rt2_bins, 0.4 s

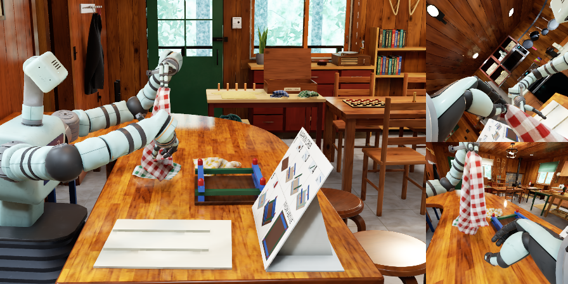R 487 -107 1184, -48 44 -76, 67 74 1, 24, tips 13 21 104, 17 57 105, 4 58 105. L 482 84 1370, 3 -70 -71, -3 71 -70, 0, tips 13 -32 105, 18 -41 105, 4 -39 105. Base. Camera 695 -1695 1626, -3 97 -24, 100 3 0

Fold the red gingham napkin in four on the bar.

0 140 145 131 152 152 117 178 128 128 128 128 128 128 128 128 128 126 131 129 128 128 114 255 128 128 128 128 128 128 128 128 128 128 128 128
